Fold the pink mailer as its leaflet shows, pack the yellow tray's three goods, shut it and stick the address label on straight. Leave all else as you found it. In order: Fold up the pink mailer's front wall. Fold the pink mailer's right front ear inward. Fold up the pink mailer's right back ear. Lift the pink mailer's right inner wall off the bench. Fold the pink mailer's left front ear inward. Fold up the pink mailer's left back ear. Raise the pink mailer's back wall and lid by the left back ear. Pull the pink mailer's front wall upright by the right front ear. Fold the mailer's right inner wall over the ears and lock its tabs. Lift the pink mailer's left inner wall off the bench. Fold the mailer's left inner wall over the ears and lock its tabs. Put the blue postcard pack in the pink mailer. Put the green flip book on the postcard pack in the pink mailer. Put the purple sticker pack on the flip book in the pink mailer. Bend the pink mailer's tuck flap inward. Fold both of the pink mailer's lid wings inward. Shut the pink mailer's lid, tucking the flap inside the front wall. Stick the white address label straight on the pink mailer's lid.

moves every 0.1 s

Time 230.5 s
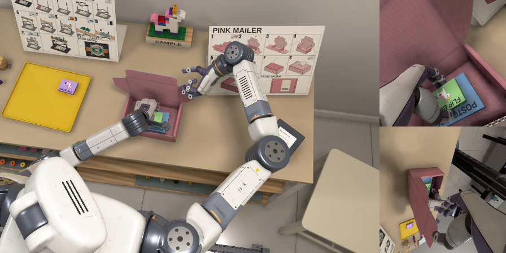C569 R498765396414537535496564423040t515519624i523574625m506574625r490540566l478539559e554730319 L465821385500600502481502402050t516489624i524424625m506424625r490457556l478458551e385787324

L500506500
Lt500479497
hold
hold
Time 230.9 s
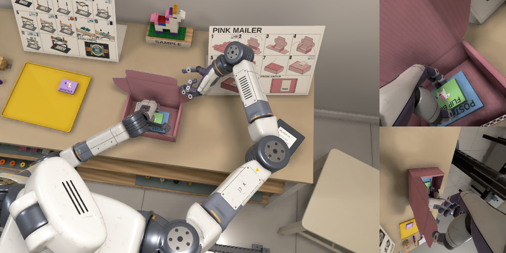C569 R498765396414537535496564423040t515519624i523574625m506574625r490540566l478539559e554730319 L465822385501600502481502402050t515489624i524424625m506424625r490457556l478458551e385787324

Lt500490499i499505499m500505498
Lt501500500i500500501m500501500
L500500500t501502500i500498500m500498500
Lt501504500i500496500m500496500
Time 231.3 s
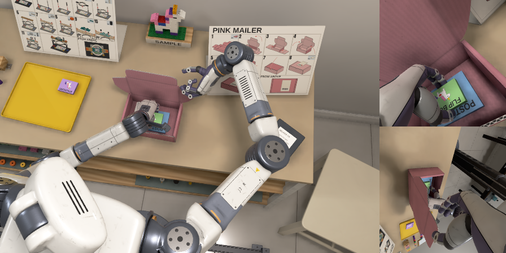C569 R498765396414537535496564423040t515519624i523574625m506574625r490540566l478539559e554730319 L465822385501600502481502402053t516491624i524423626m506423625r490457556l478458551e385787324

Lt500508500i500488499m500488500r500501502l500501501
Lr500500504l500502504
Lt499502500i500493500m500493500r500501504l500501503
Lr500503504l501501506
